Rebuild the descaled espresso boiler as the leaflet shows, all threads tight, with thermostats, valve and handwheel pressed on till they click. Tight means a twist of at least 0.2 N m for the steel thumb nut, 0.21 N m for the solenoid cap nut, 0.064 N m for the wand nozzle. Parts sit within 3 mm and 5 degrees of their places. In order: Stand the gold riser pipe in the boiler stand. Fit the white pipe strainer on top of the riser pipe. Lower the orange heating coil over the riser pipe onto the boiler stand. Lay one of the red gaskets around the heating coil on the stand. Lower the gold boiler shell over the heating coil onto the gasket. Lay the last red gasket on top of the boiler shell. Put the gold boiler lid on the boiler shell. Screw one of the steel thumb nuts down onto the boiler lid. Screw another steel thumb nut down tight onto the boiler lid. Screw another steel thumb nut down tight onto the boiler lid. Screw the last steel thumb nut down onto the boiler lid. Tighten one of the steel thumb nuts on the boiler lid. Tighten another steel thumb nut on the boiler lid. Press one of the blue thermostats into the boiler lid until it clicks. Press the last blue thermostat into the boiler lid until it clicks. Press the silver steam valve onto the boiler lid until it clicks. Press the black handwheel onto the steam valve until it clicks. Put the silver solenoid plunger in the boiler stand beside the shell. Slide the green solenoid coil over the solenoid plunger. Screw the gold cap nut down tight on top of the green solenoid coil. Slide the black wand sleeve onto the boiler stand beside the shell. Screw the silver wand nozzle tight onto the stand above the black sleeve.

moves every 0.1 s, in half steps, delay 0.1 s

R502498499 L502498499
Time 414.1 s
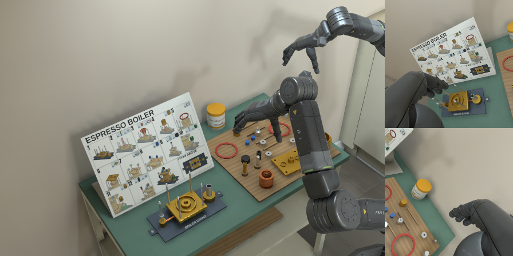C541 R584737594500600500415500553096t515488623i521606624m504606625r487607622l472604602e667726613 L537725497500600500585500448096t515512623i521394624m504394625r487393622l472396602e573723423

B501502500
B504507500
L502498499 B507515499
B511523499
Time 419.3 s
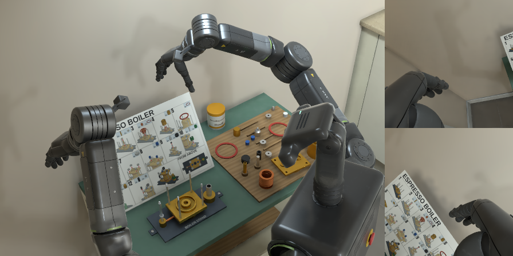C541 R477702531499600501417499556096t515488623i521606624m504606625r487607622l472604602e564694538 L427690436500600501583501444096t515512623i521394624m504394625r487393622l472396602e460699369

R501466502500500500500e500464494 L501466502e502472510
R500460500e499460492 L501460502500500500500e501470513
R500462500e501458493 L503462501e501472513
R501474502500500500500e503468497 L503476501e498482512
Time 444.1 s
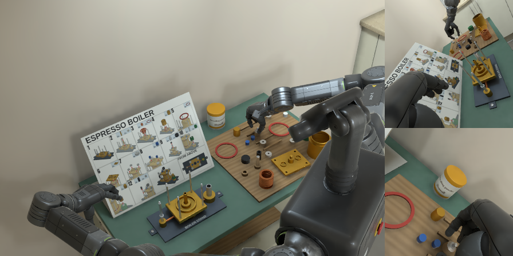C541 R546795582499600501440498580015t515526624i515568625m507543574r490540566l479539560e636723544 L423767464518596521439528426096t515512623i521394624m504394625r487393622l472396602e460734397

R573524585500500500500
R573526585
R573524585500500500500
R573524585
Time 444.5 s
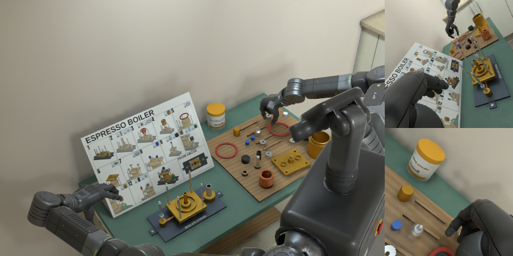C541 R562800600499600501440499580015t515526624i515568625m507543574r490540566l479539560e639721543 L423767464518596521439528426096t515512623i521394624m504394625r487393622l472396602e460734397

R571522582
R564520573499500497500
R549514555e479512509
R530508536e483510506
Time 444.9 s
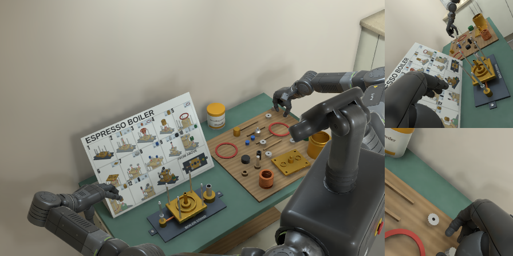C541 R576806617500600500440500580015t515526624i515568625m507543574r490540566l479539560e637724544 L423767464518596521439528426096t515512623i521394624m504394625r487393622l472396602e460734397

R515502518502500501500e487504506
hold
hold
L501498498500502500500
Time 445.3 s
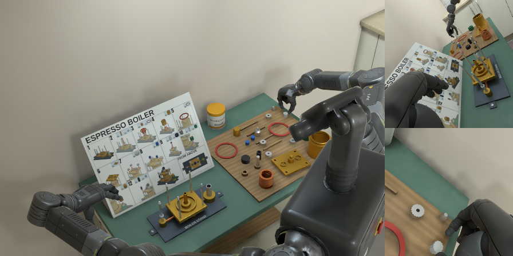C541 R581807622500600500441500580015t515526624i515568625m507543574r490540566l479539560e634725545 L423767464518596521439528426096t515512623i521394624m504394625r487393622l472396602e460733397

L501498498
hold
hold
hold
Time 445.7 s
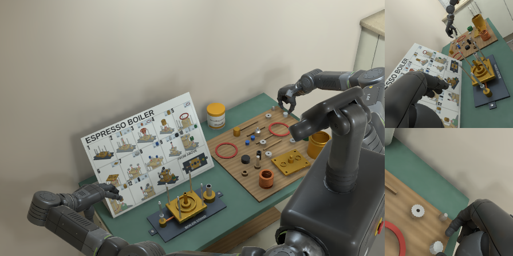C541 R581808622500600500440500580015t515526624i515568625m507543574r490540566l479539560e634725545 L423767464519596521439528426096t515512623i521394624m504394625r487393622l472396602e460733398

hold
R499494495
hold
hold
hold
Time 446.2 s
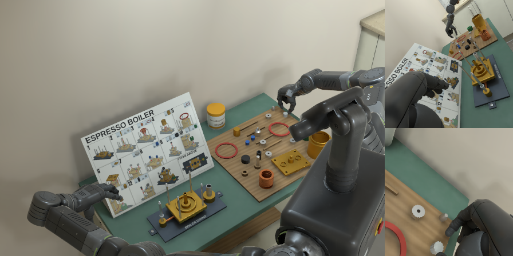C541 R580807622500600500440500580015t515526624i515568625m507543574r490540566l479539560e634724545 L423767464519596521439528426096t515512623i521394624m504394625r487393622l472396602e460733398

R500508496
R501518494
R500524496
R501520498
hold
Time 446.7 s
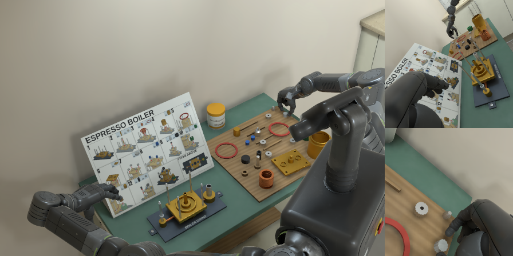C541 R580811621500600500441500580015t515526624i515568625m507543574r490540566l479539560e633726545 L423767464519596521439528426096t515512623i521394624m504394625r487393622l472396602e460733398

R499500497
hold
hold
Rt500504500i500496500
hold
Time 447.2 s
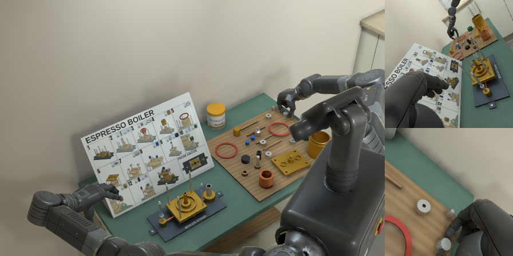C541 R580813621500600500441500580015t515526624i515568625m507543574r490540566l479539560e633727545 L423767464519596521439528426096t515512623i521394624m504394625r487393622l472396602e460733398

Ri500496500
Rt500503500i501496500
Rt500503500i501496500
Ri501496500
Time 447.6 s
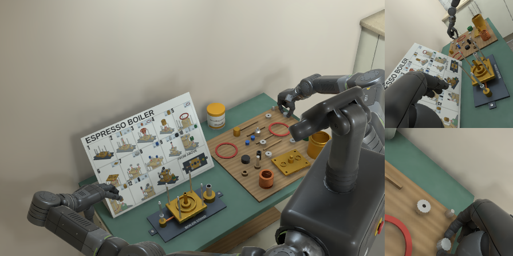C541 R580813621500600500440500580009t515530624i515564625m507543574r490540566l479539560e633727545 L423767464519596521439528426096t515512623i521394624m504394625r487393622l472396602e460733398

Rt500499500i499500500
Rt500503499i500497499m499500499r500500499l500500499
Rt501508498i501493498m500500497r500500497l500500497
Rl501500497
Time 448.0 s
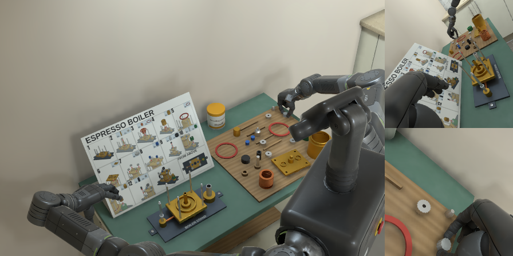C541 R580813621500600500440500580008t515530624i515562625m506543574r490540566l479539560e633727545 L423767464519596521439528426096t515512623i521394624m504394625r487393622l472396602e460733398

R502490497i501493498m500500497r500500497
R502478497t500507498m500500497r500500497l501501498
R499468497m500500497l501500498
R499466497i501493498m500500497r500500497l500500498
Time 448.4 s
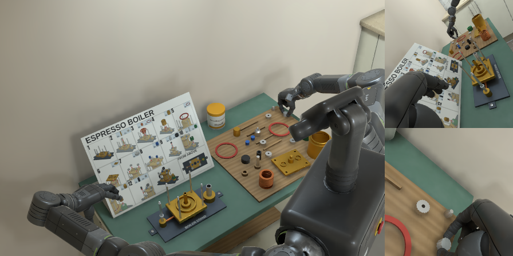C541 R581811621500600500441500580006t515532624i516561625m506544570r490540562l479540556e633726545 L423767464519596521439528426096t515512623i521394624m504394625r487393622l472396602e460733398

R501472498m500500497r500500497l500500498
hold
Rm500500497r500501498l500501498
hold
